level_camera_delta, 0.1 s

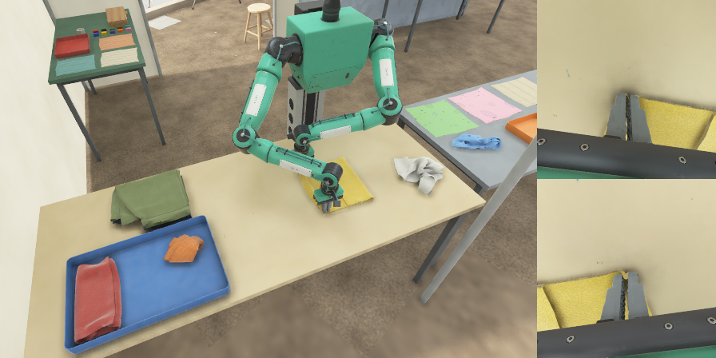R 220 1075 865, 0 100 0, -94 0 -35, 5. L 128 1075 1106, 0 100 0, 94 0 35, 3. Base. Camera 1870, -1 72 70, 100 2 0

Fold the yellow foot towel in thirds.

R503504501500500500501 L501504500501500500502 B500500500
